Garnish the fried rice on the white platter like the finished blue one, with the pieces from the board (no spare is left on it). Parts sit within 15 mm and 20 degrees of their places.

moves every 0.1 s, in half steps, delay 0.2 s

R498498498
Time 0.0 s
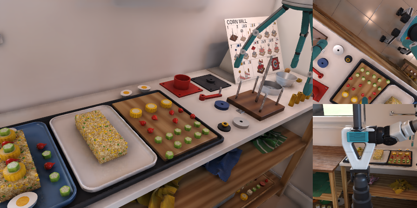C531 R578550384501600500425501434175t500404700i583548700m417548700e654477339

hold
R498502500500498502500
R496508504500498504500e509524507
R493516507497496506500e510540517
R489526513495492510500e513558528
R482536518495488512500e510572537
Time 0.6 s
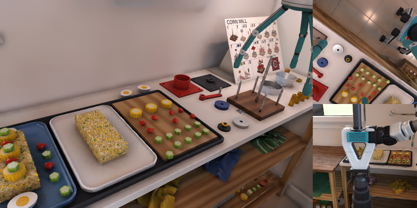C531 R577550384500600500426500433175t500404700i583548700m417548700e655478340

R474544521493484513500e509584545
R461552522492482515500e500598556
R449560525492478515500e491606565
R433566523492472515500e478610574
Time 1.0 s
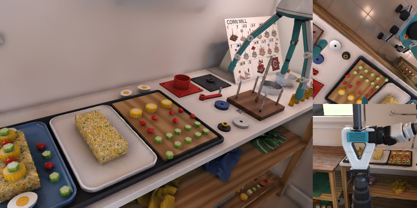C531 R575556387494600497430493429175t500404700i583548700m417548700e656488345

R419568524492468515500e461610582
R403566520495462514500e444606591
R390564517497458512500
R378558511499454508500
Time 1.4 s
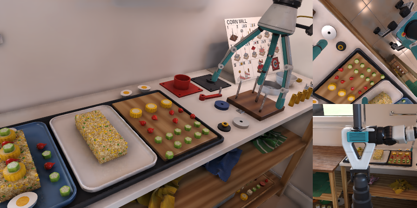C531 R565566391486599490441484421175t500404700i583548700m417548700e653505357

R369552506504452504500e398568594
R365544502506450503500e384554590
R365534498510450499500e377534584
R368524496513450495500e371520577
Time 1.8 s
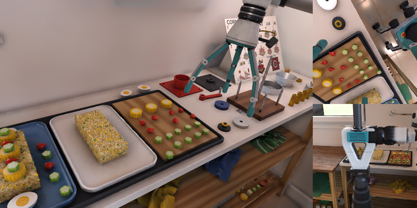C531 R547576393484597485462479410175t500404700i583548700m417548700e640520372

R374516495517452494500e372506567
R384508492517454492500e380492556
R398502491519458492500e389484545
R410496493519464492500e402478534
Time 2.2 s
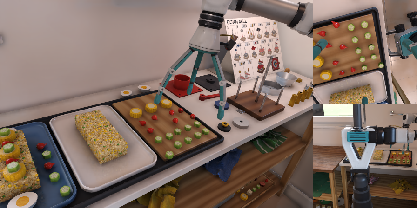C531 R527581394490598486488485402175t500404700i583548700m417548700e619525386

R424494494517470492500e411476527
R438492495515474494500e428476519
R454492497513480493500e446480512
R470492497511486495500
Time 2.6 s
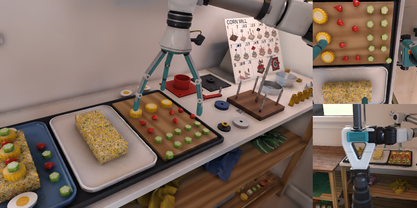C531 R512582393497600494509494401175t500404700i583548700m417548700e601522392

R482494496
R492496497
hold
hold
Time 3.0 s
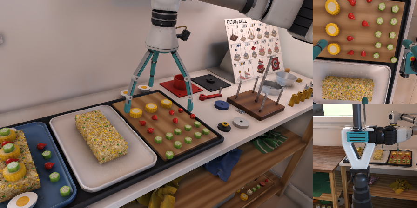C531 R506581394500600500518500402175t500404700i583548700m417548700e593519394

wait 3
R501496494
hold
hold
R498496496
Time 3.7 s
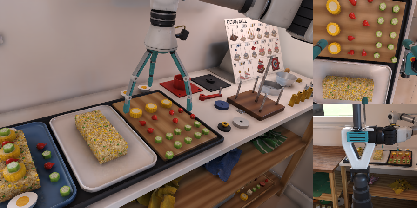C531 R506581394500600500518500402175t500404700i583548700m417548700e593519394

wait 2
R500502498498500502500t500505500i495497500m505497500
R500510498498500504500t500511500i491495500m509495500
R502516498495502506500t500512500i490494500m510494500
R502522498495502506500t500511500i490495500m510495500
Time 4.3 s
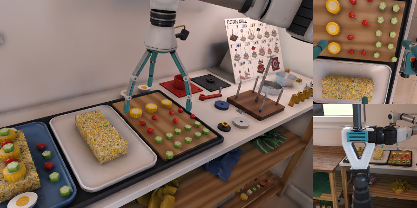C531 R505581393500600500518500402172t500407700i580546700m420546700e593519394

R500522498495502508500t500511500i490495500m510495500
R500524500495502508500t500511500i491495500m509495500
R500524500495502508500t500511500i491494500m509494500
R500524500495502508500t500511500i491494500m509494500
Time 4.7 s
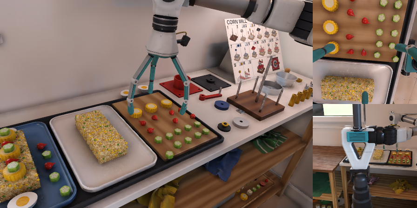C531 R505585393497600497517498402141t500423700i567539700m433539700e595521394

R500522500495502508500t500511500i491494500m509494500
R500524500495502508500t500511500i490495500m510495500
R502524500495502508500t500511500i490495500m510495500
R500524500495502508500t500511500i490495500m510495500
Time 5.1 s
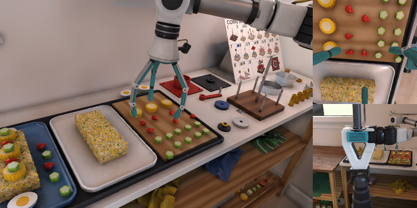C531 R505589394493600494516495401114t500437700i555532700m445532700e598523393

R500524498495502506500t500512500i490494500m510494500
R500524498495502506500t500512500i490494500m510494500
R500524498493504505500t500512500i490494500m510494500
R500524500493504507500t500512500i490494500m510494500
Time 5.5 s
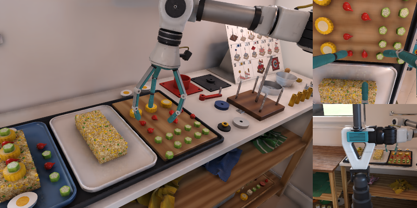C531 R505593394489599492515493401085t500452700i543525700m457525700e601525392

R500520500t500512500i490494500m510494500
R500516498497502506500t500513500i489494500m511494500
R500508498498500504500t500513500i489494500m511494500
Rt500506500i489494500m511494500
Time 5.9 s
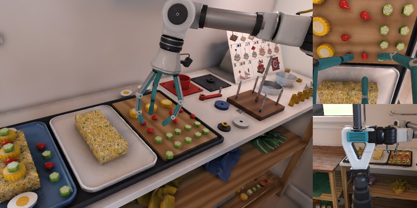C531 R505597394485598488514490401052t500470700i529517700m471517700e603527391

R500498498t500505500i495497500m505497500
Ri499499499m501499499
Rt500507498i494496498m506496498
Rt500501500i498499500m502499500
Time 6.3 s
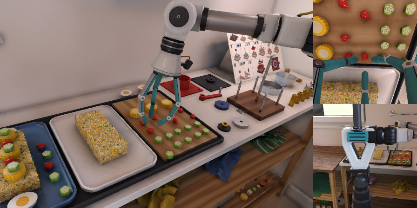C531 R505598394484598487514490402032t500478700i520512700m480512700e604528391

R498512496t500499500
R498536496500502500500
R497550494
R496548496
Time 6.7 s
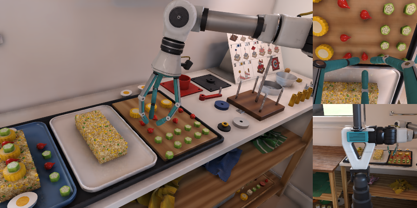C531 R505600394484598487514490402028t500480699i517510700m483510700e604528391

R496532496502502500500
hold
hold
hold
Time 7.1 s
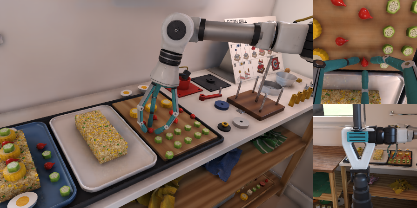C531 R504606393484598488513490401028t500479699i517510700m483510700e604531391

hold
Rt500503500i498498500m502498500
Rt500505500i496497500m504497500
Rt500505500i496497500m504497500
Rt500505500i495498500m505498500
Rt500505500i495498500m505498500
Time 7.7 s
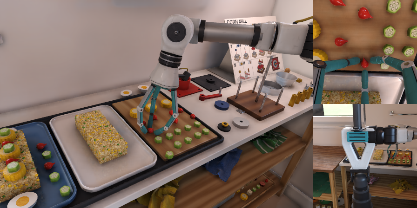C531 R504607393484598488513490401023t500482699i516509700m484509700e604531391

Rt500505500i495498500m504498500
Rt500501500i499499500m501499500
Rt500501499i498498499m502498499
R500496498
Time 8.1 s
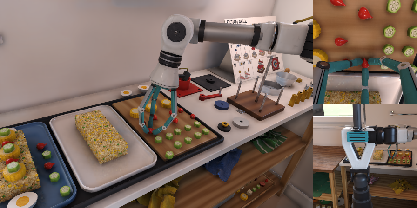C531 R504606393484598488513490401014t500487700i512507700m489507700e604531391

R502476498m502499499
R500454498
R483446488498502504500e496482504
R462456476495502508500i498499499
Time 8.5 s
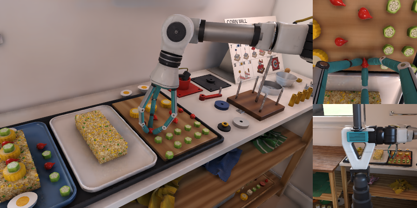C531 R504606393484598488513490401014t500487699i512507700m489506700e604531391

R440482461491504511500
R426508454491504513500
R432528457491504513500
R447538464491504511500
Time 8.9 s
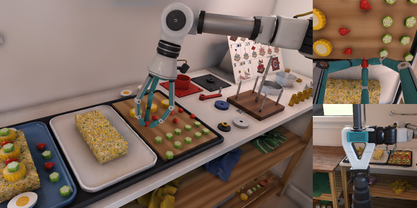C531 R500599391481597486512489401014t500487699i512507700m489507700e602529392

R466538478
R481536486
R491524493
hold
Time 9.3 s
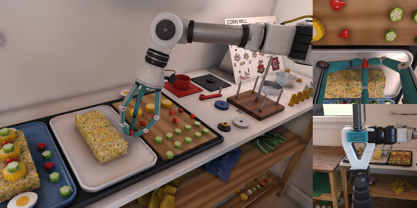C531 R490604385475595482511484402014t500487699i512507700m489507700e597533392

hold
hold
hold
Rt500501500i499499500m501500500
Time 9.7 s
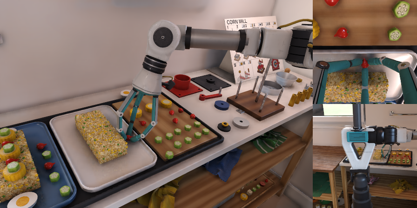C531 R489608384474595481511484402014t500487699i512507700m489507700e596534392

Rt500499500i500499500m501500500
Ri501501500m499500500
Rt500498500i502501500m498501500
Rt500498500m497501500
Rt500497500i503502500m497502500
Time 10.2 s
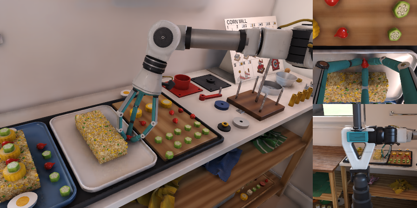C531 R489608384474595481511484402015t500486699i512507700m488507700e596534392

Rt500497500i504502500m497502500
Rt500497500m497502500
Ri503501500m497502500
hold
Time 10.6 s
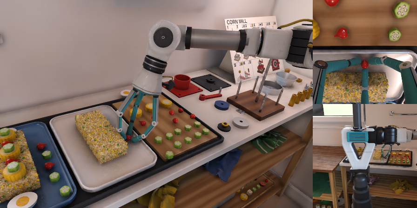C531 R489608385474595481511484402020t500483699i514509700m487508699e596534392

R502486498m496502501
R504464500
R518446516504488498500
R540442540508464497500t500501500i499500500m500501500
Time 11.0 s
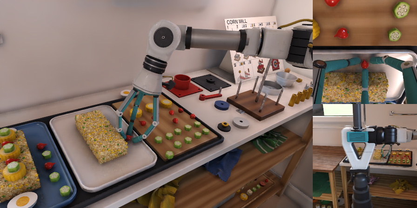C531 R489607385474595481511484402023t500482699i517510699m486508699e596534392

R567450571515438495500m501499500
R588460596517416496500i499499500
R603470609517404494500e526472497
R610476618515398494500
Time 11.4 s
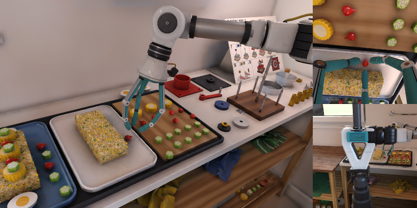C531 R494600390478596482525487404025t500482699i516510699m483510700e598531392

R610486618511394493500t500499500
R612496620507392493500
R603504609503400494500
R589510594501414494500
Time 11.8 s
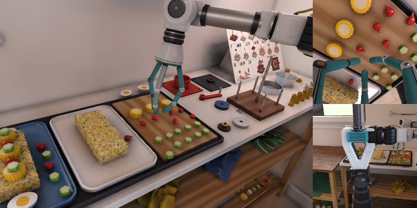C531 R512596408491598481570493429024t500482699i516509699m484509700e602527392

R563510567500436496500
R538508538
hold
hold
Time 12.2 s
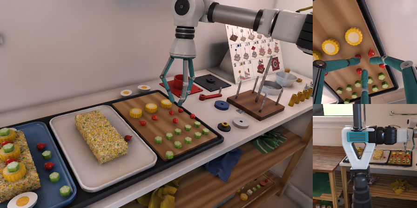C531 R527598424503598480595491470024t500482699i516509699m484509700e601526392

hold
hold
R499520494500504500500t500498500i502501500m499501499
R501542492500510500500
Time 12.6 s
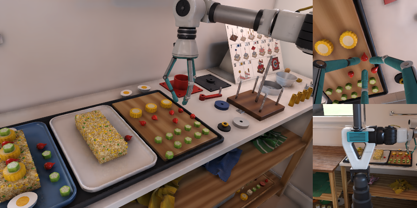C531 R530598427505598481597490477024t500482699i516509699m484509700e601526392

R501552492m499501500
R501542494
R500524496
hold
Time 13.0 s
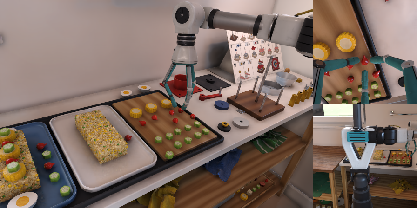C531 R530604426505598480596490474028t500480699i518510699m483510699e601528392

hold
hold
hold
Rt500502500i497499500m503498500
Rt500504500i496498500m505497500
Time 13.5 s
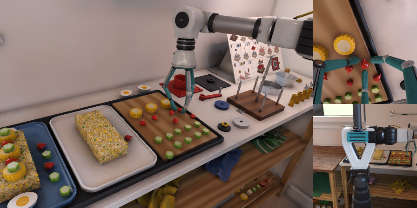C531 R530607426505598480596490473028t500480699i518510699m482510700e601529392

Rt500504500i496498500
Rt500504500i500500499m505497500
Rt500504501i500500499m505497500
Rt500504500m505497500
Rt500501500m501499500
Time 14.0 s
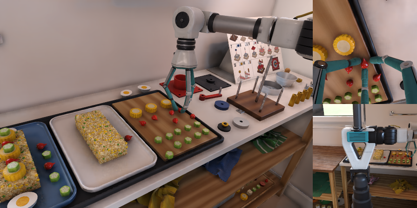C531 R530607426505598480596490473018t500485699i516509699m488507700e601529392

Ri499499500m502498499
R500492498
R500464500t500501499m501498499
R494436499500504500500t500502499i499499500m501498499
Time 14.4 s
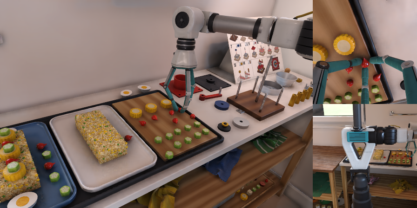C531 R530607426505598480596490473017t500486700i516509699m490506700e601529392

R465424486502524500500i499500500m501500500
R431434467502548502500i499500500m501500500e477482508
R393458445500572504500t500503501i497499501m504499501
R368476432497588506500
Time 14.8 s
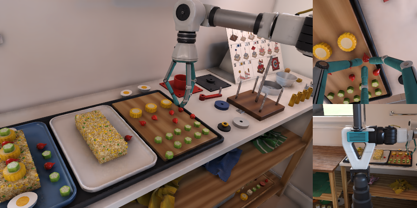C531 R529600426504598480595490470013t500487699i515508699m492504699e601527392

R355496422495598506500t500504500i496498500m504498500
R352510420491602505500t500505500i495497500m504497500
R356524420487600507500t500505500i495497500
R394522441489574507500t500505500i496497500
